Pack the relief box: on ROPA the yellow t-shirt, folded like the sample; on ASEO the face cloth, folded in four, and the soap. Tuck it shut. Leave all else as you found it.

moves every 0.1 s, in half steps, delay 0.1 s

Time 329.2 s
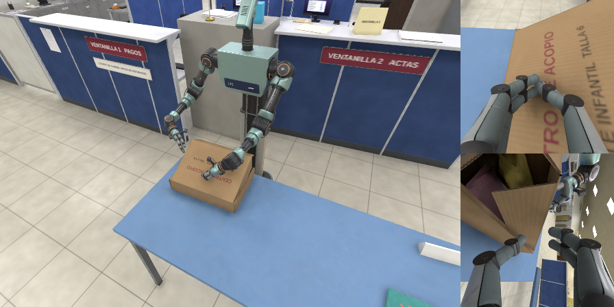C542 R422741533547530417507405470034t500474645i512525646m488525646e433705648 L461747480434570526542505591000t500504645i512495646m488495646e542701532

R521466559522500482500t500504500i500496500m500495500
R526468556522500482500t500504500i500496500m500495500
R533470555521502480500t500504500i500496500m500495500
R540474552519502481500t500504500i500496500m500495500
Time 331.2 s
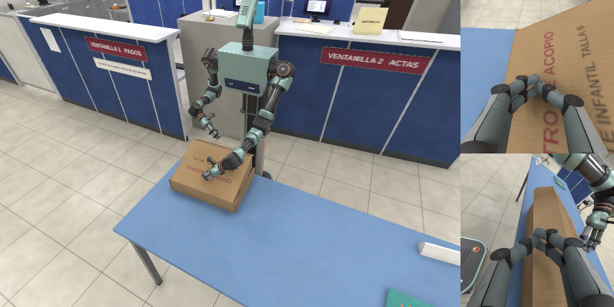C542 R478732548563546438465445424000t500496644i512503645m488502646e467709660 L461747480434570526542505591000t500504645i512495646m488495646e542701532

R537510484t500500501i500501501m500499500
R513502495t500501500
hold
hold
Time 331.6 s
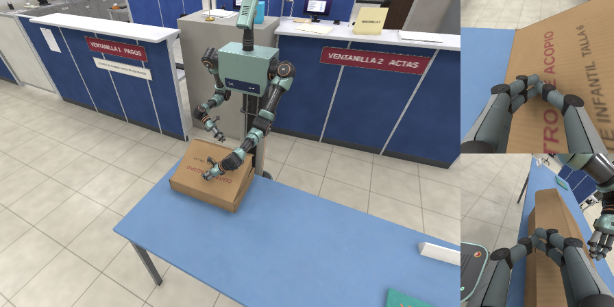C542 R484735545564546439464447423000t500495645i512504646m488503647e483712651 L462747480434570526542505591000t500504645i512495646m488495646e542701532

hold
Ri500499499
hold
hold
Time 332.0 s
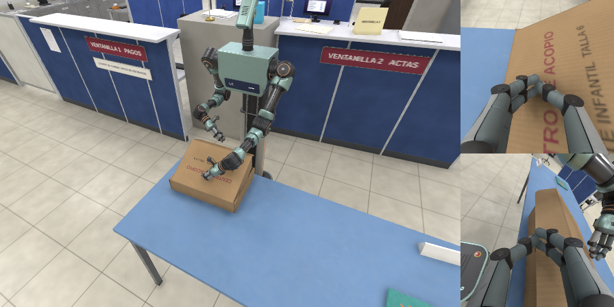C542 R484734545564546439465447423000t500495645i512504646m488503647e483712651 L461747480434570526542505591000t500504645i512495646m488495646e542701532

R500500500i500499500m500498499
R499506498
R498508496
R498508496
R496510497
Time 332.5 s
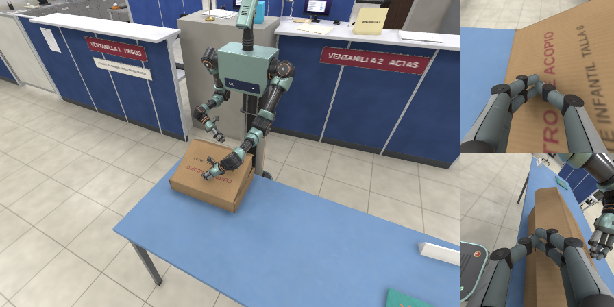C542 R483736544564546439465447423000t500495645i512504646m488503647e482712651 L461747480434570526542505591000t500504645i512495646m488495646e542701532

R498510496
R498508496498500501500
R499508498496500502500
R499510498493500504500
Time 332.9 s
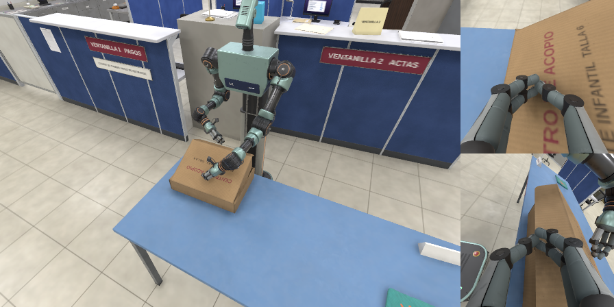C542 R483738543564546439465447423000t500495645i512504646m488503647e482712650 L461747480434570526542505591000t500504645i512495646m488495646e542701532

R499510498489500505500
R499510498488500506500
R499510498488500506500
R498510496488500506500
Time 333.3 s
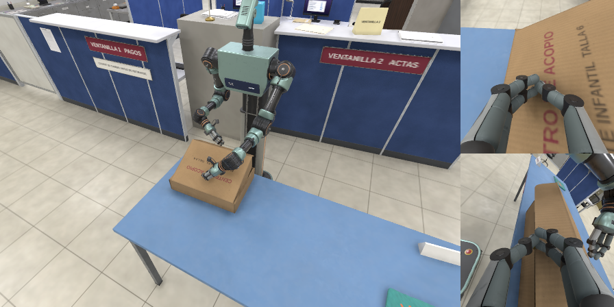C542 R482740542563544436467440427000t500495645i512504646m488503646e482712651 L461747480434570526542505591000t500504645i512495646m488495646e542701532

R497508495486500507500
R497508495486500507500
R497510495486502507500
R500510496485502506500
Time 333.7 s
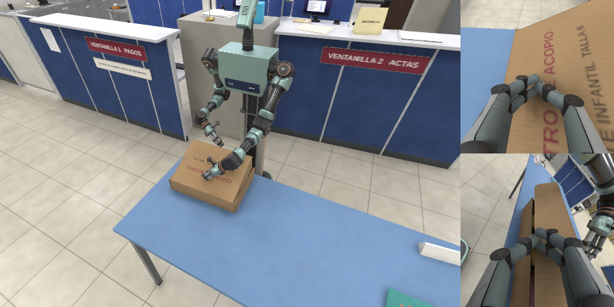C542 R482742541561540432470432433000t500495645i512504646m488503646e482712652 L461747480434570526542505591000t500504645i512495646m488495646e542701532

R500508496485500506500
R497508495486500507500
R496508493486500507500
R498506492486500507500
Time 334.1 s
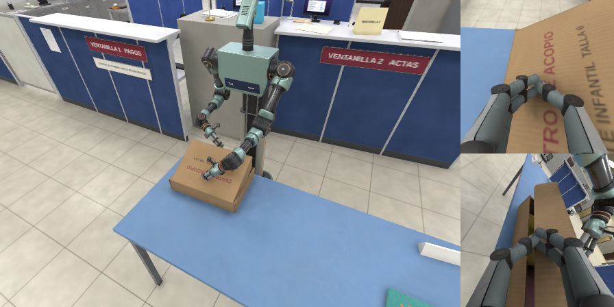C542 R481744540559535427473424441000t500495645i512504646m488503646e482711653 L461747480434570526542505591000t500504645i512495646m488495646e542701532

R498506492486500507500
R497506490486500507500 L501500502
R497506490487500505500
R495504491487500505500
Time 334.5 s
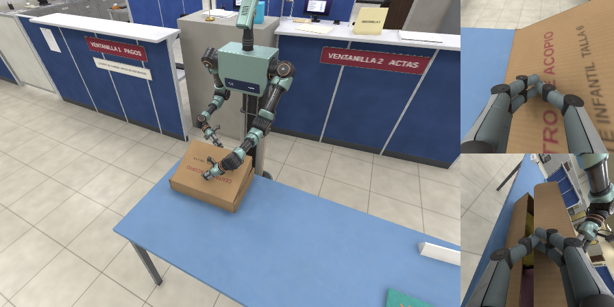C542 R480746538557531424477417449000t500495645i512504646m488502646e482711652 L461747480434570526542505591000t500504645i512495646m488495646e542701532

R495504491488500506500 L501502502
R496504488488500506500
R496504488488500506500 L502502504
R496502488489500505500m500501500 L502504504
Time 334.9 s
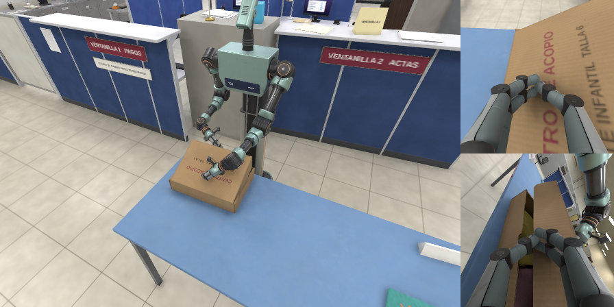C542 R479747536556526421481412457000t500494645i512504646m488502646e481712651 L461747480434570526542505591000t500504645i512495646m488495646e542701532

R496500488488500504500t500502499
R496500488488500504500
R495500487491500505500t500501499
R494500485491500505500 L502506504
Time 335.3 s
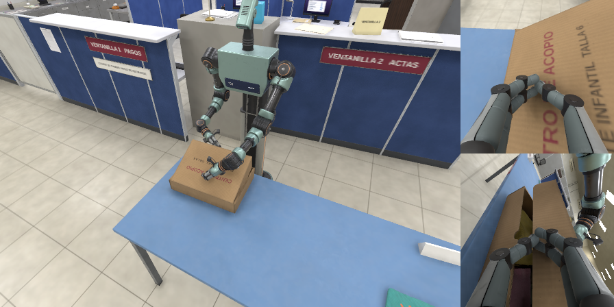C542 R479748534556521420484408464000t500494645i512504646m488501645e481713649 L461747480434570526542506591000t500504645i512495646m488495646e542701532

R495498489493502504500
R497498495
R500496496498500501500
hold
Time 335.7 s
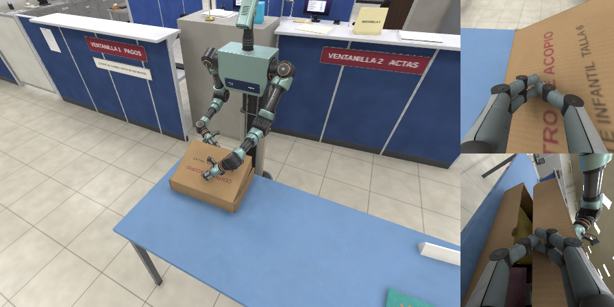C542 R478748533555519418486406468000t500494645i512504646m488501645e480713648 L461747480433570526542506591000t500504645i512495646m488495646e542701532

hold
R501498497m500502501
R501502497 L505508504
R502508499501500497500 L505510506
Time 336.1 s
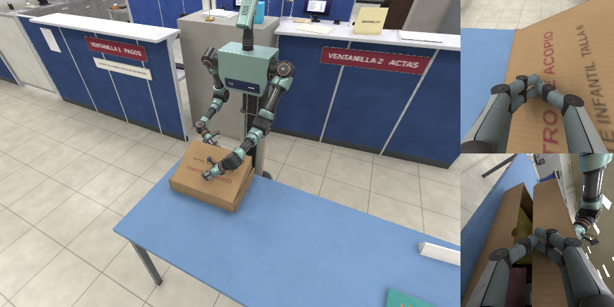C542 R478748533555519419486406469000t500494645i512504646m488501645e480713648 L461747480433570526542506591000t500504645i512495646m488494646e542701532

R502508499t500501499 L504512507
R501508497502500499500 L504512507
R501508497 L504514507
R501508497502500499500m500502501 L504514507
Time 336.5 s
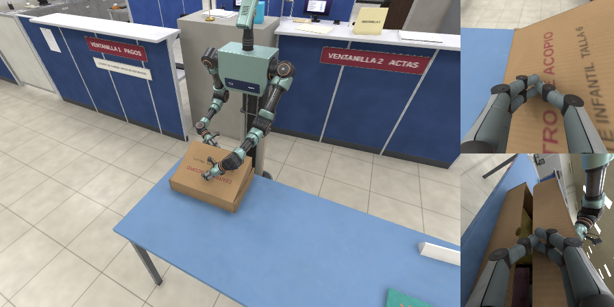C542 R478751533555520419485406468000t500493644i512504646m488501645e480713647 L461748481433570526541506591000t500504645i512495646m488494646e542701533

R501508497 L505514506501500497500
R501508497502500499500 L505516506
R501508497502502499500 L506516508
R501508497502502499500 L506516508
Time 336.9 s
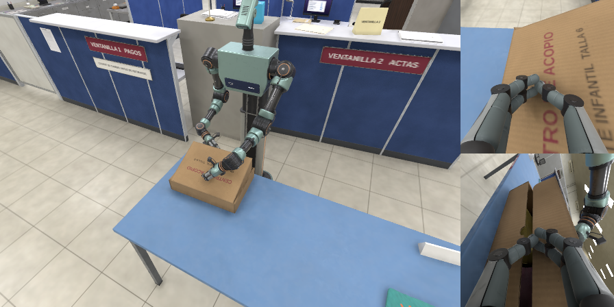C542 R478753533555520419485407466000t500493644i512504646m488501645e480714647 L462749481433570525541507591000t500504645i512495646m488494646e542701533

R501508497502500499500m500503501 L506518508
R499506498502500499500 L504518507
R499506498502500499500 L506518508
R501504497 L506518508
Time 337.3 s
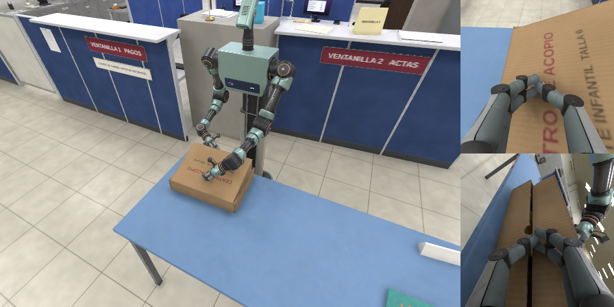C542 R478756534555521419484408465000t500493644i512504646m488501645e480714646 L462749481433570525541507591000t500504645i512495646m488494646e542701533

hold
R500498496t500501499
hold
hold
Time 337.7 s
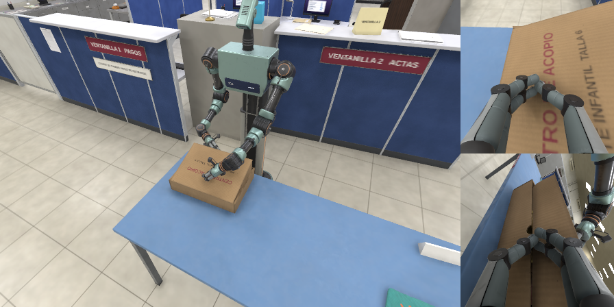C542 R478757534555521419484408465000t500493644i512504646m488501645e480714646 L462750481433570525541507591000t500504645i512495646m488494646e543702534

hold
L505518506
Rt500501500 L505520506
L506524508
L506526508
Rm500504502 L507526510
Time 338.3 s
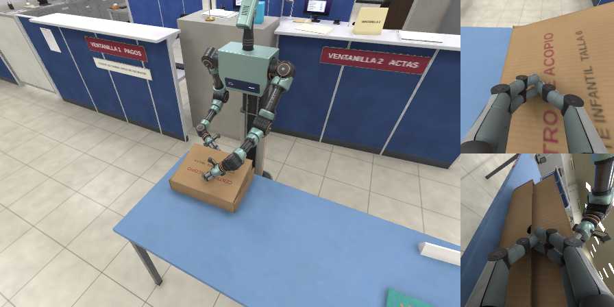C542 R478757534555521419484408465000t500492644i512504646m488500644e480714646 L462750481433570525541507591000t500504645i512495646m488494645e543702533

R500494496 L507526510
R501494497 L507530510
L507530510
R499494494t500501499 L506528508
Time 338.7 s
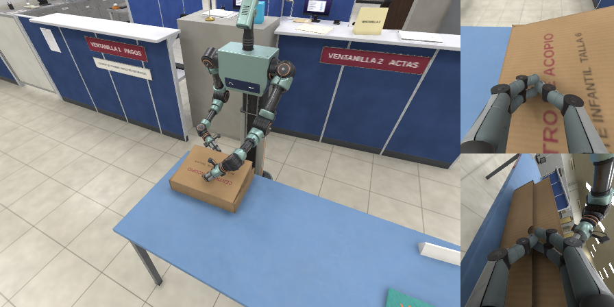C542 R479757535555521419484408465000t500492645i512504646m488499645e480714647 L462751482433570525541508591000t500504645i512495646m488494645e543702534

Rm500506502 L506526508
R498494492
hold
Rm500507502
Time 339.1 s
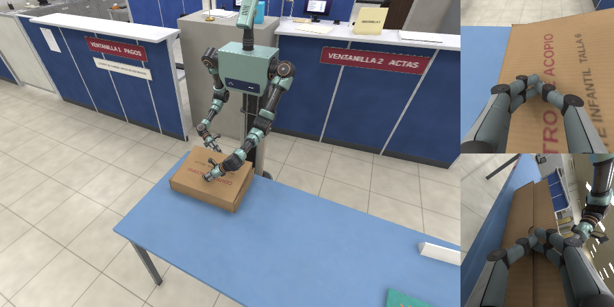C542 R479757535555521419484408465000t500491644i512504646m488498644e480714647 L462752482433570525541508591000t500504645i512495646m488494645e543702534

hold
R497494495t500501499
R502492508
R506490521502500499500
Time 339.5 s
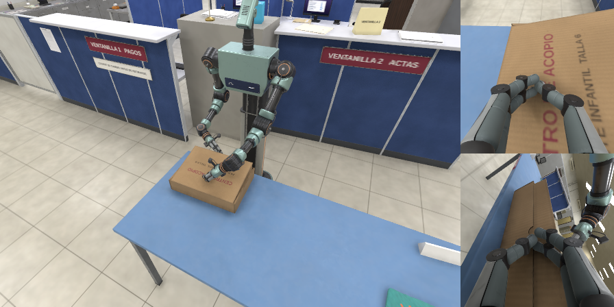C542 R479757535555521419484408465000t500492644i512504646m488500644e480713647 L462752482433570525541507591000t500504645i512495646m488493646e543702534

R510486524505500497500
R509480522511500495500t500504499i500498499m500499500
R507472514519500493500t500509497i500494497m500494498
R503466505522500491500t500511495i500492496m500491496
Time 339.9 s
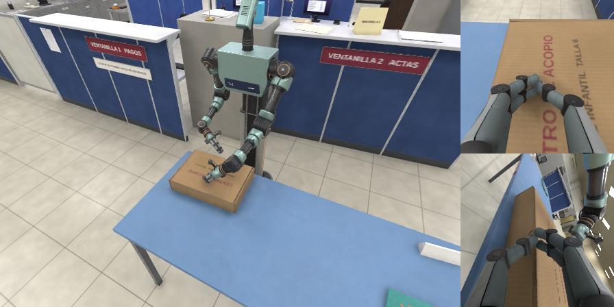C542 R480754539555525420481410460000t500493643i512503646m488504646e482712652 L462754482434570526541506591000t500504645i512495646m488493646e543702534

R502462499524500490500t500506498i500495498m500495498
R501460497526500489500t500499501i500501500m500501500
R503458496525500487500
R503462496525500487500
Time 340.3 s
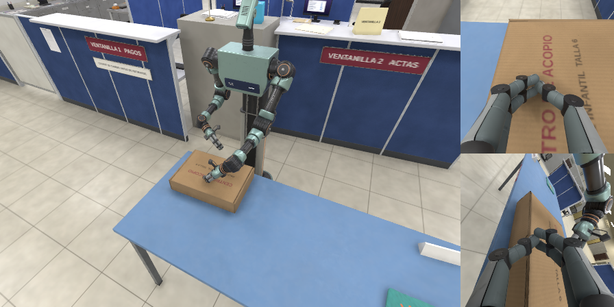C542 R480746539557535426475421444000t500495644i512503646m488504646e483711653 L462754482434570526541506591000t500504645i512495646m488494646e543702534

R502470495526500489500m500499500
R501478493528500488500
R499488489528500488500i500499500
R498496483528500488500
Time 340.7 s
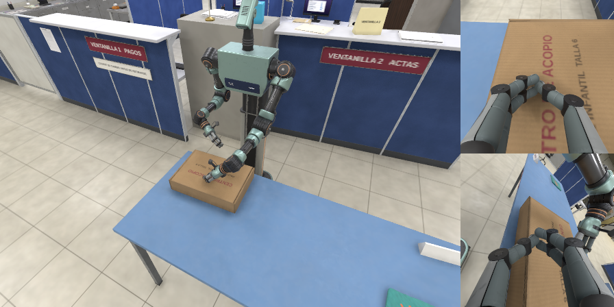C542 R481741538560543433468436430000t500494644i512504646m488504646e482713649 L462754482434571526541506591000t500504645i512495646m488494646e543702534

R496500475528502488500t500501500
R494502467528502488500m500498500
R492504463524500490500
R492506463522500491500m500498499
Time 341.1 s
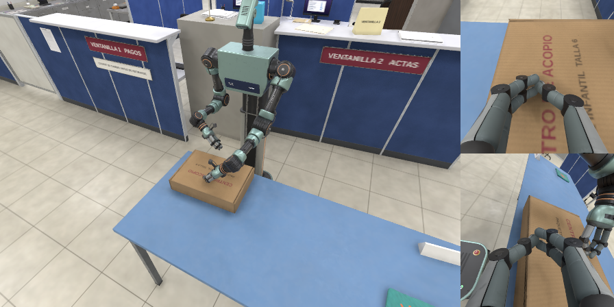C542 R479741532564550442463454419000t500494644i512504646m488504646e480716638 L462754482434571526541506591000t500504645i512495646m488494646e543702534

R493510465520500492500
R493510470519500493500m500498499
R495506482t500502500
hold
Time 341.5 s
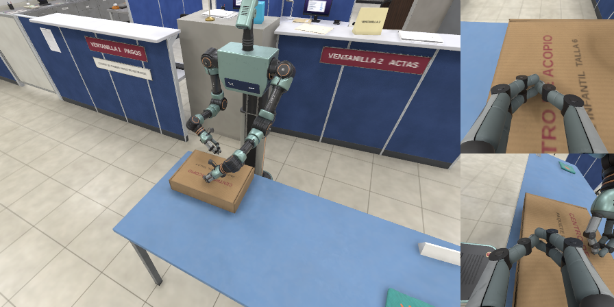C542 R478743525567554450461469414000t500494644i512504646m488503646e476717626 L462754482434570526541506591000t500504645i512495646m488494646e543702534

hold
hold
R502516504
R504534507
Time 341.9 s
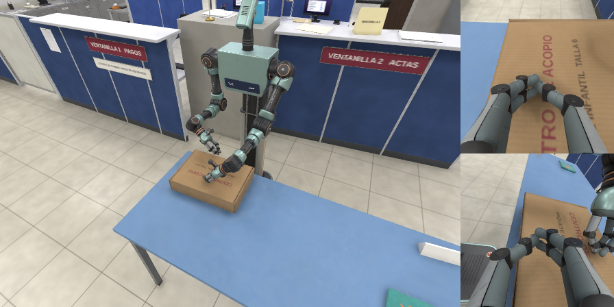C542 R478744525567554450461468414000t500495645i512504646m488504646e476717625 L462754482434570526541506591000t500504645i512495646m488494646e543702534

R505544509502500499500
R505540509
R504524507
R502508504
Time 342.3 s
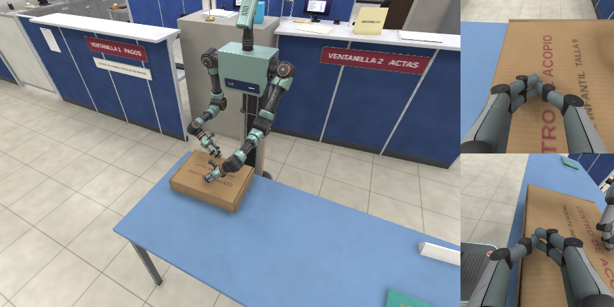C542 R478752526567554450460470413000t500495645i512504646m488504646e476717626 L462754482434570526541506591000t500504645i512495646m488494646e543702534

Rt500502500
hold
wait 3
R501502502
R501506502
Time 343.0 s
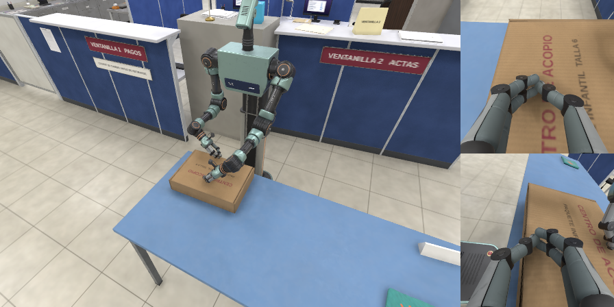C542 R478753526567554450460469413000t500495645i512505646m488504646e476717626 L462754482434570526541506591000t500504645i512495646m488494646e543702534

R501508502
R502508499
R502508499
R501508502
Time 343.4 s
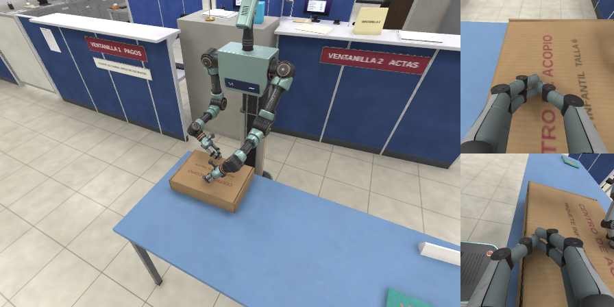C542 R478755526567554450460469413000t500495645i512505646m488504646e476717626 L462754482434571526542506591000t500504645i512495646m488494646e543702534

R501508502
R501510502501500502500
R501508502
R501508502
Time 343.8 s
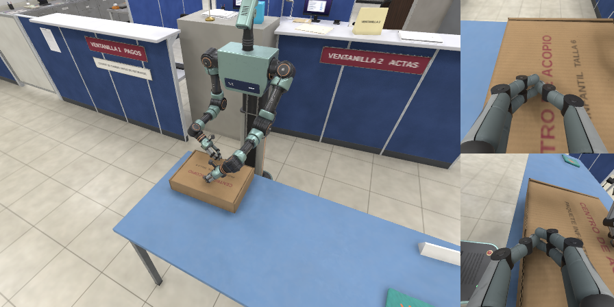C542 R478756526567555450461469413000t500496645i512505646m488504646e476717626 L463755483434571526542505591000t500504645i512495646m488495646e543702534

R501512502
R501498502500500500500
hold
hold
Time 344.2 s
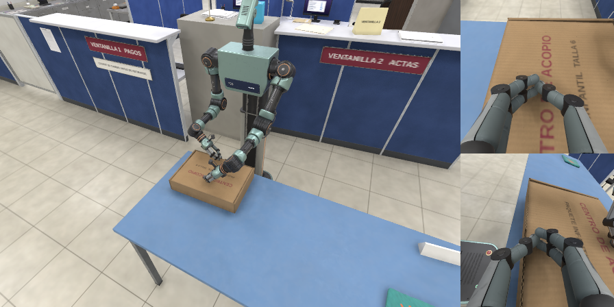C542 R478756527567555450461469414000t500496645i512505646m488504646e476717626 L463755483434571526542505591000t500504645i512495646m488495646e543702534

L501498502
hold
hold
hold
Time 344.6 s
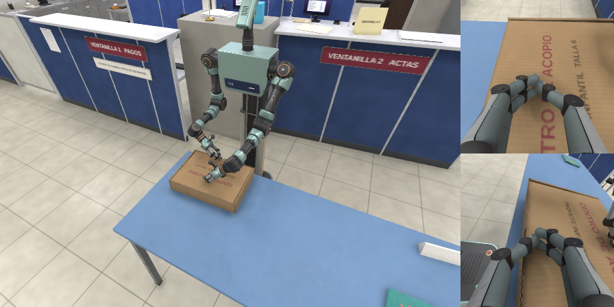C542 R478756526567555450461469413000t500496645i512505646m488504646e476717626 L463755482434571526542505591000t500504645i512495646m488495646e543702534

hold
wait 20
R493474504 L508472498
R484448504t500492501i500508501m500507501 L517448494t500507502i500493502m500493502
R476438506502500504500t500474503i500528503m500527503 L525438492497500499500t500527503i500472503m500473503
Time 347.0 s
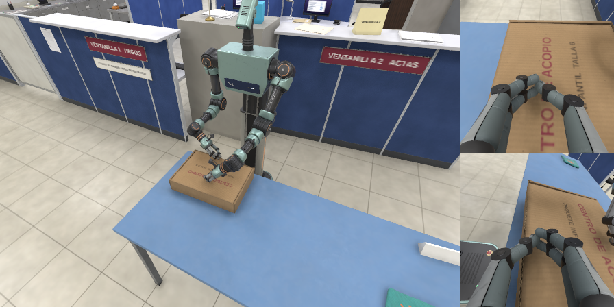C542 R477753526567555450461469414000t500495645i512505646m488504646e475717626 L463751482434571526541505591000t500504645i512495646m488495646e543703534

R470442507503502505500t500461502i500542501m500541501 L531442491496500497500t500540502i500457501m500457501
R465448507503504510500t500462500i500534501m500542499 L537450490493500495500t500540499i500464500m500464500
R461452507504506512500t500472497i500526497 L544454489490498494500t500528497i500474497m500473497
R456456507505506513500i500514498 L551460490489498492500i500487498m500487498
